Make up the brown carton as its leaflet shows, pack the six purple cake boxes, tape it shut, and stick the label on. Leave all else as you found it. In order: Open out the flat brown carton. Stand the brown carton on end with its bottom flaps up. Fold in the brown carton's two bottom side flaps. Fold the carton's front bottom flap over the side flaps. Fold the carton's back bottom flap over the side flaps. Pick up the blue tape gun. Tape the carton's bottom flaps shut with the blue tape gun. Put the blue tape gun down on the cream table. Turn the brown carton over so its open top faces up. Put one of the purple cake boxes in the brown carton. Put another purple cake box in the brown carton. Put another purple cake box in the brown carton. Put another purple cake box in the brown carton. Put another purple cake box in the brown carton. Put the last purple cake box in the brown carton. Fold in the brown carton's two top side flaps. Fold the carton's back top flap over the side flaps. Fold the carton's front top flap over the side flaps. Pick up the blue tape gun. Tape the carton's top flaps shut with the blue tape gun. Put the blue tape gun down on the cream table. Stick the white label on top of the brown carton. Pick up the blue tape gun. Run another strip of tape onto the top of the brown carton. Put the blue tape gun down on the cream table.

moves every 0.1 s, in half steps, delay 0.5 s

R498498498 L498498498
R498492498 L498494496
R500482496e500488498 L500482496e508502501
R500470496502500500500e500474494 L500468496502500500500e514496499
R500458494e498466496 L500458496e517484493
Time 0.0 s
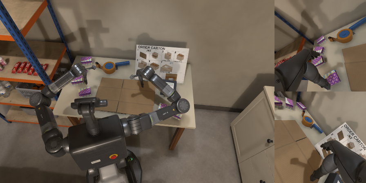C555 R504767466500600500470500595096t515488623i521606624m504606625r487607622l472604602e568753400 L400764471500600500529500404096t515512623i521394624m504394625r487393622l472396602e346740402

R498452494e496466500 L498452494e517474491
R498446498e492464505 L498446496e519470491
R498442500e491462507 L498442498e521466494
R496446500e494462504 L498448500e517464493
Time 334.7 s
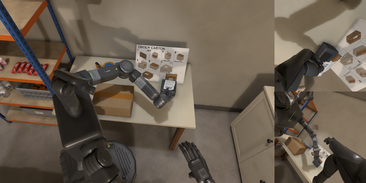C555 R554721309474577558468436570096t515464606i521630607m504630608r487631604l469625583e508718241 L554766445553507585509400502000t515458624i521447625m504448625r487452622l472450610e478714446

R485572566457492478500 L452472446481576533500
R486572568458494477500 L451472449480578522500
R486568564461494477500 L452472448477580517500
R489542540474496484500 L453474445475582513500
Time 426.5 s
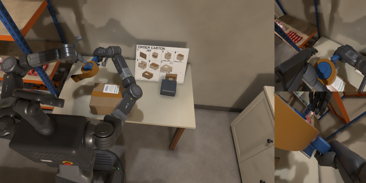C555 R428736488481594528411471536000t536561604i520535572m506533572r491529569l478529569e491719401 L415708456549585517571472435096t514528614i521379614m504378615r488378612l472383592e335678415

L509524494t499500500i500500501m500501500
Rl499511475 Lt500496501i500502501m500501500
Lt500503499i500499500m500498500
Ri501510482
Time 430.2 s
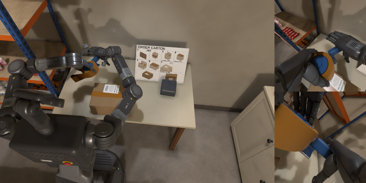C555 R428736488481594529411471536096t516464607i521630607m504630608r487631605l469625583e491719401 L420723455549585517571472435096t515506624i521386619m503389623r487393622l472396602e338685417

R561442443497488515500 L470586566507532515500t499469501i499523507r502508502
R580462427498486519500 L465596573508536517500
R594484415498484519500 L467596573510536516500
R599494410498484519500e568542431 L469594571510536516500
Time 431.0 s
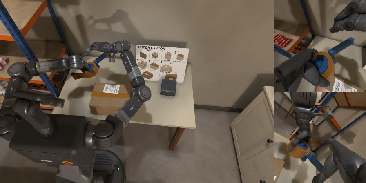C555 R441714474470592526412463530096t515464606i521630607m504630608r487631605l469625583e505714394 L415739467544589511559481421096t515506624i521386619m503389623r487393622l472396602e334693417

R593502413496484517500 L478594548507528513500
R593500413498484517500 L483598533507524511500
R592502416498486517500 L493576514508516506500
R589502414496486517500 L497534503
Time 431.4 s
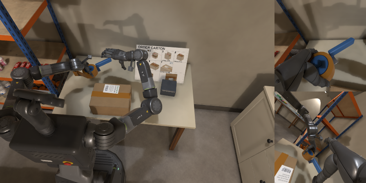C555 R464713453453586521416449520096t515464606i521630607m504630608r487631605l469625583e523723374 L408762484534594505535493407096t515506624i521386619m504390624r487393622l472396602e333704417

R584506419496486517500e519502449 L500502498
R577514425498486517500 L498494498
R559516444497488513500 Lt499470501m501521501
R529510473
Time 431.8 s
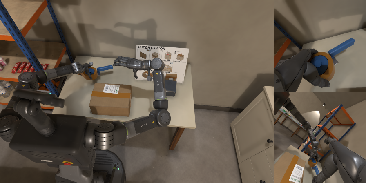C555 R484714435441579515421439513096t515464606i521630607m504630608r487631605l469625583e532724358 L404783493526597503517498401096t514506624i521387619m504390625r487393622l472396602e338714416

R505504493
hold
hold
hold
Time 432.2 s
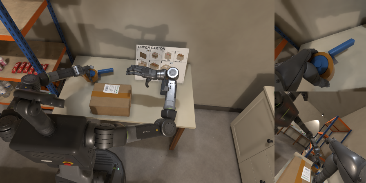C555 R501715419431572508429430507096t515464606i521630607m504630608r487631605l469625583e535724348 L404786493525597504516500401096t514506624i521387619m504390625r487393622l472396602e339715416

hold
L498492498
hold
L498492498
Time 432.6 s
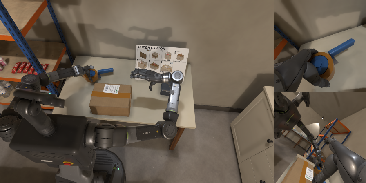C555 R503716418429571506430429506096t515464606i521630607m504630608r487631605l469625583e535724347 L404786493525597504516500401096t514506624i521387619m504390625r487393622l472396602e339715416

hold
R497496497
hold
B507496499
B518488497
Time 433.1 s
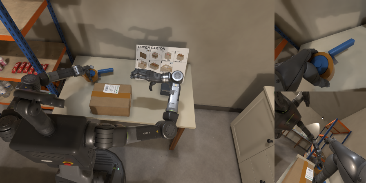C555 R503716418430571505429429506096t515464606i521630607m504630608r487631605l469625583e535724347 L404786493525597504516500401096t514506624i521387619m504390625r487393622l472396602e339715416

Lt499471501i498524506r502509502 B531480495
L506502507498500500500 B541473494
B547469493
B549468493
B548470493
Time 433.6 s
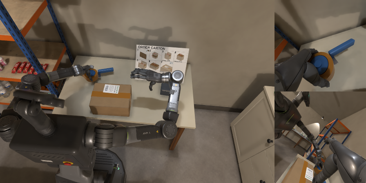C555 R504715419430571506429430506096t515464606i521630607m504630608r487631605l469625583e538724350 L406784495526596505515501401096t514506624i521387619m504390625r487393622l472396602e341715419

R494494493502500500500 B541474493
R489492488 B531479495
L492490492 B520487497
hold
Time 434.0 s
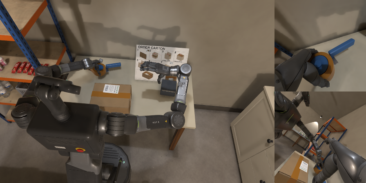C555 R519717434430571507430429508096t515464606i521630607m504630608r487631605l469625583e548724362 L422786512526597503514500401096t515506624i521387619m504390625r487393622l472396602e353715433

hold
hold
hold
hold
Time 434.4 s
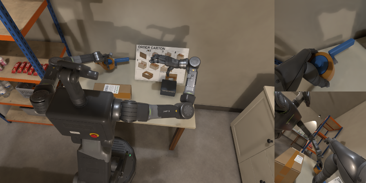C555 R533717448430571508430429508096t515464606i521630607m504630608r487631605l469625583e562724375 L437786527525597503512499401096t515506624i521387619m504390625r487393622l472396602e367714451

hold
hold
hold
hold
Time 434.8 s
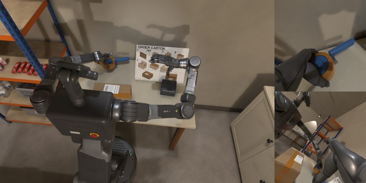C555 R532716447430571509430430508096t515464606i521630607m504630608r487631605l469625583e563724376 L436785527526597503512500401096t515506624i521387619m504390625r487393622l472396602e368714453

Li497524506r502510502
L498498499
L499514498
L498538499
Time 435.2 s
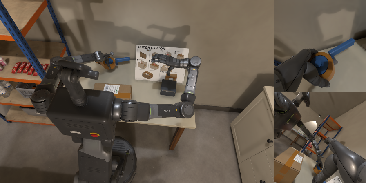C555 R534717448430571509430429509096t515464606i521630607m504630608r487631605l469625583e563724377 L438786528526597503512500401096t515506624i521387619m504390625r487393622l472396602e370715453

L497552497
L495550497
L497540497
L496528499
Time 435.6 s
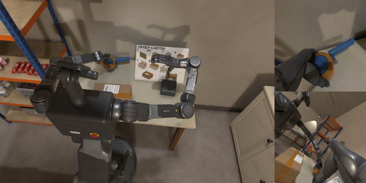C555 R533716448430571509430429508096t515464606i521630607m504630608r487631605l469625583e563724377 L437786528526597503512500401096t515506624i520387619m503390625r487394622l472396602e369715453

L499514498
L498504499
hold
hold
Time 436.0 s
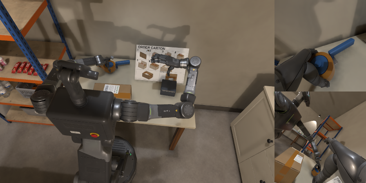C555 R533716448430571509430429508096t515464606i521630607m504630608r487631605l469625583e563724377 L437798527526597503512500401096t515506624i520387619m503390625r487394622l472396602e373721451

hold
hold
Lt498480502i499517505m501515502r502507502
Lt499494501i500505502m500504501r501502501
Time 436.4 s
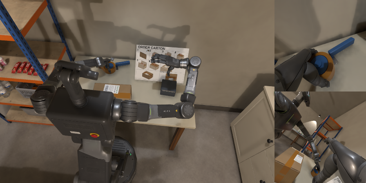C555 R533716448430571509430429508096t515464606i521630607m504630608r487631605l469625583e563724377 L437800528526597503512500401096t515506624i520387619m503390625r487394622l472396602e374723451

Lt500501500i500499500m500499500r500499500l500499500
Lt500501500i500499500m500499499r500499499l500498499
Lt500501500i499500499m500499498r500499499l500498498
Lt500501500i499500499m500498498r500498498l500497498
Lt500505499i499495496m500495496r500494496l500493495
Lt500514494i500488490m500492494r500492495l500490492
Lt500516492i501491493m500496497r500493496l500493494
Lt500509494i501496497m500500499l500497497
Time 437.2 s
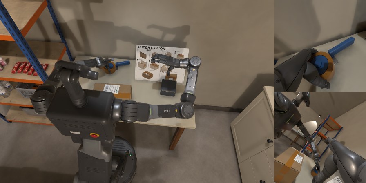C555 R533716448430571509430429508096t515464606i521630607m504630608r487631605l469625583e563724377 L437800528526597503512500401096t515511623i521383618m504388623r487392621l472395602e374723451

L499492498t500501498i501502502l500501501
L499472498t500497501i500504504
L498450499t501498501i500504504l500501501
L498438499i500504504m500500501
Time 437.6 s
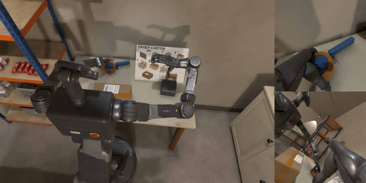C555 R533716448430571509430429508096t515464606i521630607m504630608r487631605l469625583e563724377 L437800528526597503512500401096t515520620i520376611m504382618r487385617l472386595e374723451

L499438496i500505503
L497440497i500505503
L499444498t499500500i500504503
L498466499
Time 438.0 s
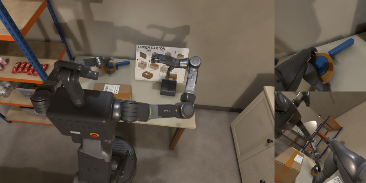C555 R533716448430571509430429508096t515464606i521630607m504630608r487631605l469625583e563724377 L437797528526597503512500401096t515524616i521376612m504383618r487383616l472386595e373722451

hold
L498498499
hold
hold
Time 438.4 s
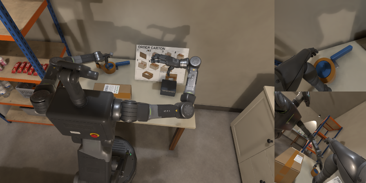C555 R533716448430571509430429508096t515464606i521630607m504630608r487631605l469625583e563724377 L437784527526597503512500401096t516523617i521382616m504383619r487383616l472386595e369715453

hold
L498500499
hold
hold
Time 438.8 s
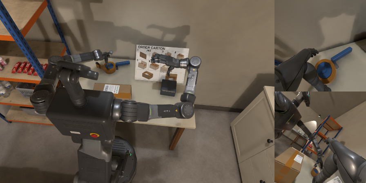C555 R533716448430571509430429508096t515464606i521630607m504630608r487631605l469625583e563724377 L437782528526597503512500401096t515523617i521384618m504383619r487383616l472386595e368713453

hold
L510472483
L520444468
L525428460
L522432459
L522434459
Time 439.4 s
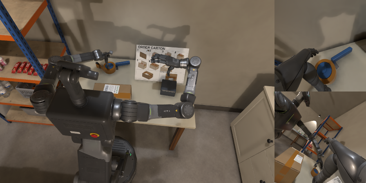C555 R533716448430571509430429508096t515464606i521630607m504630608r487631605l469625583e563724377 L437782528526597503512500401096t515523617i521384618m504383619r487383616l472386595e368713453

L524434458
L523432461
L521438463
L512460476
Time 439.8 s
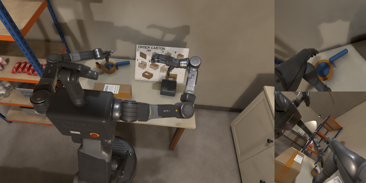C555 R533716448430571509430429508096t515464606i521630607m504630608r487631605l469625583e563724377 L441773523526597503512500401096t515523617i521384618m504383619r487383616l472386595e366708454

hold
L497498497
L498498499
hold
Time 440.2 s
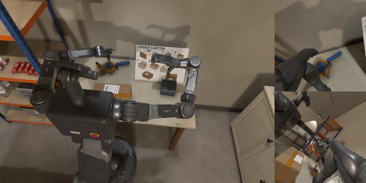C555 R533716448430571509430429508096t515464606i521630607m504630608r487631605l469625583e563724377 L446759514526597504512500401096t515523617i521384618m504383619r487383616l472386595e365700454

hold
hold
hold
hold
